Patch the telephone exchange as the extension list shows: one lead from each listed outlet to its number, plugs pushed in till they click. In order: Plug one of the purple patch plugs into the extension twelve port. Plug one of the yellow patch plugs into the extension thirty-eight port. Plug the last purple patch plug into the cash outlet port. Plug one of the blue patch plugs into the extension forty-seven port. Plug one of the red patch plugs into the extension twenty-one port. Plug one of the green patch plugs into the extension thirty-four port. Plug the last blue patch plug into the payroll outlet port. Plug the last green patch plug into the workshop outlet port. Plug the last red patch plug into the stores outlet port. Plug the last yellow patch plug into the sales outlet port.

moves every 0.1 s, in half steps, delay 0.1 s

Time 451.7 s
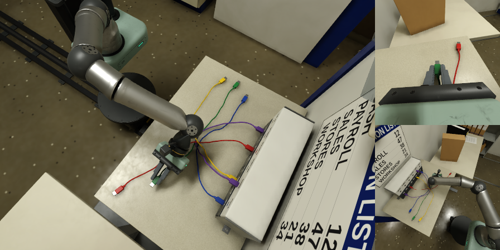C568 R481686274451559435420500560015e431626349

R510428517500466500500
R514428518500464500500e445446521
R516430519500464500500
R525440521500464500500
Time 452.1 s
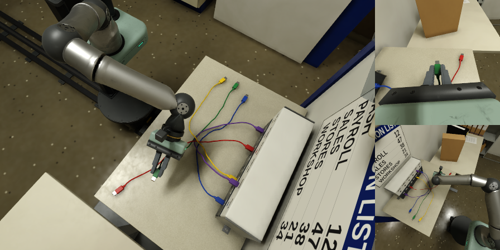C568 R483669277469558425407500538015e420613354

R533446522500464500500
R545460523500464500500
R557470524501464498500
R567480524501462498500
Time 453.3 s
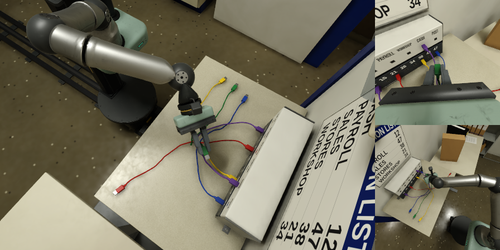C568 R522657292535559427410499456015e414610356

R553558502500462497500
R548560498498464499500e506556472
R548560498500466500500e512556474
R547556497500470500500e518554479
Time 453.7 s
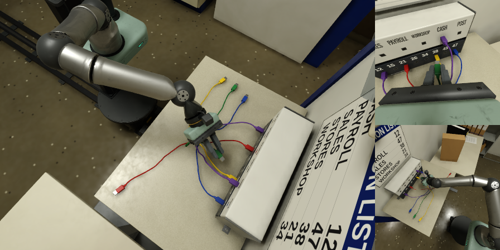C568 R534669292555558440426499432015e416620350

R545552493500474500500
R538546488500480500500
R534538488501484498500
R527528490501488498500
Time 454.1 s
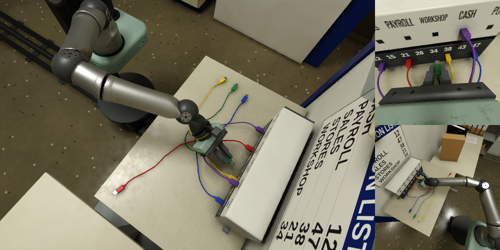C568 R544681291565559452441499419015e421631346

R520522490500492500500
R513514492
R508506496
R503502500
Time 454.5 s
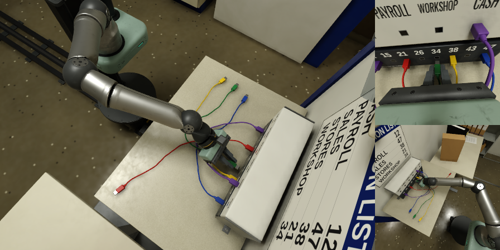C568 R549686289568559457447500415015e425637345

hold
hold
R500500500500498500500
hold
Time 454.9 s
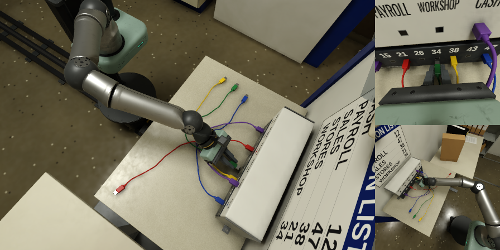C568 R550686288568559457447500415015e426637345

hold
hold
R501500498500502500500
R505498496498504499500
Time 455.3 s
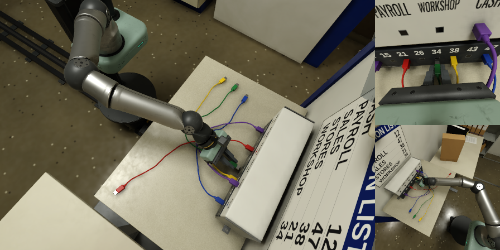C568 R550686288569559457447500415015e426637345

R506498495
R508500496
R509500494
R511500496
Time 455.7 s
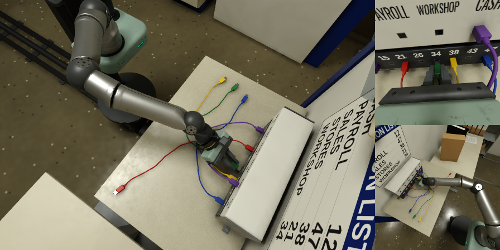C568 R551686287568558456446499416015e427637345

R509500494
R509500494
R510500493
R513500492
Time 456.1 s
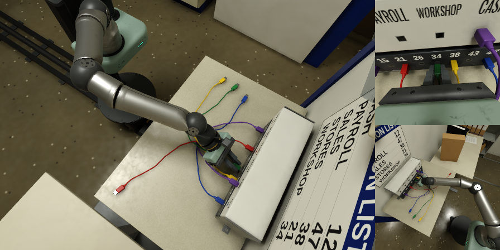C568 R553686286568558456446499416015e429638346

R513500492
R515500489
R515500489
R510500493
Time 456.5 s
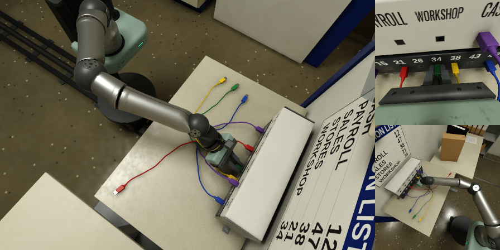C568 R554686285568559456446499416015e432639346

R509500494
R505500496
R501500498
R500500500
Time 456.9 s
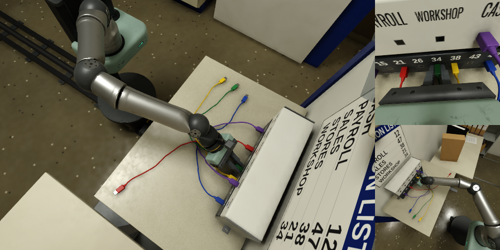C568 R554686285568559456446499416015e432639346

R499500502
hold
hold
hold
R499500502500500500511
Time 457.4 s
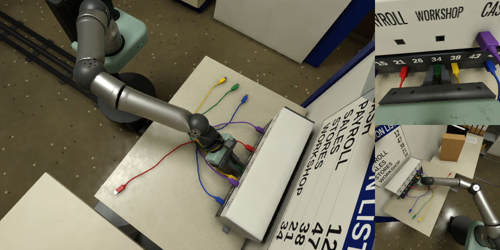C568 R554686285568558456446499416015e431639346

hold
hold
hold
R497498500
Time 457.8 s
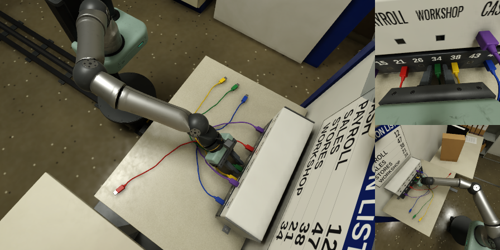C568 R554686286568558456446499416026e431639346

R495492504
R492484507
R489474514500496500500
R488468523500492500505
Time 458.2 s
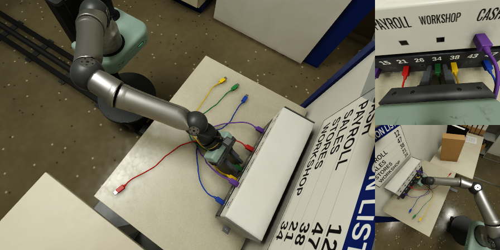C568 R553684287569558456446499416026e430637346

R491464533500486500500
R499466542502478501505e474502495
R507472548502472501500
R515480553500468500504
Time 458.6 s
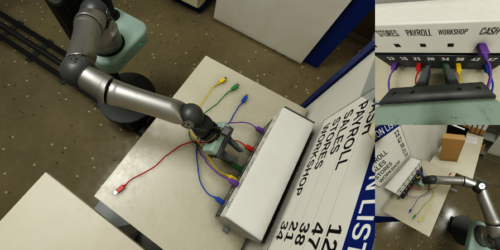C568 R551676295573558465458499409036e424634346

R517484557500466500500
R517490557503464500500
R519496559501464498500
R518500560500464500500
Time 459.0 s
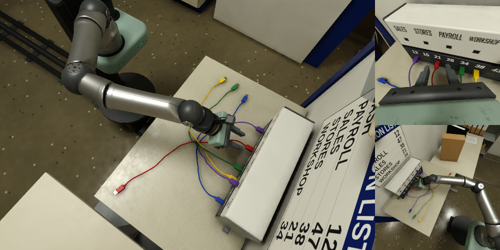C568 R555673307580558486483500401040e422641344

R517502562500464500500
R517506562500464500500
R517508562500464500500
R517506562500464500500
